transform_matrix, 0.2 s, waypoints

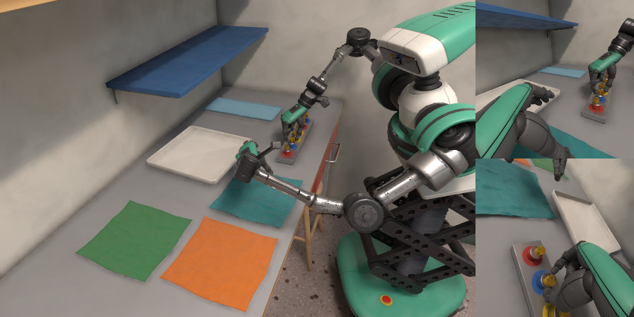R 462 -189 63, -2 1 -100, 94 34 -2, 15, tips 15 26 124, 16 67 126, 7 44 65, -10 42 58, -22 41 52. L 581 34 115, -40 -54 -74, -45 82 -35, 96, tips 15 12 123, 21 -106 124, 4 -106 125, -12 -107 122, -28 -104 102. Base. Camera 582 979 760, 7 -82 -56, -100 -5 -5
right matrix: -0.342 0.939 -0.021 0.462 0.940 0.342 0.007 -0.189 0.014 -0.017 -1.000 0.063; gripper: 0.015; thumb: 0.015 0.026 0.124; index: 0.016 0.067 0.126; middle: 0.007 0.044 0.065; ring: -0.010 0.042 0.058; little: -0.022 0.041 0.052
left matrix: -0.795 -0.453 -0.404 0.581 -0.194 0.821 -0.538 0.034 0.575 -0.349 -0.740 0.115; gripper: 0.096; thumb: 0.015 0.012 0.123; index: 0.021 -0.106 0.124; middle: 0.004 -0.106 0.125; ring: -0.012 -0.107 0.122; little: -0.028 -0.104 0.102
base: 0.000 0.000 0.000

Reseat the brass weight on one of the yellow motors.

right matrix: -0.342 0.939 -0.021 0.462 0.940 0.342 0.007 -0.189 0.014 -0.017 -1.000 0.065; gripper: 0.020; thumb: 0.015 0.022 0.124; index: 0.015 0.070 0.126; middle: 0.007 0.044 0.070; ring: -0.010 0.041 0.064; little: -0.021 0.040 0.056
